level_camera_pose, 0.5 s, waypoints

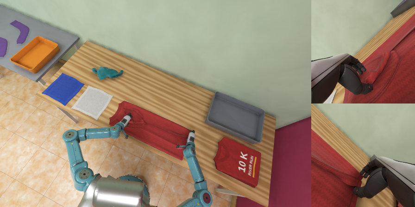R 382 1261 325, 14 94 31, 40 -34 85, 42, tips 15 18 124, 21 75 125, 4 75 126. L -121 1254 445, 14 94 31, -39 34 -86, 42, tips 15 -18 124, 21 -75 126, 4 -75 125. Base. Camera 1296, 7 90 44, 100 -8 0
R596815331514594531540466585042t500500500i500500500m500500500 L470813361514594531461534414042t500500500i500500500m500500500 B500500500

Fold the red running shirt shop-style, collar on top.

R596812331507599514542485590042t500499500 L471809362507599513452515413042i500500499
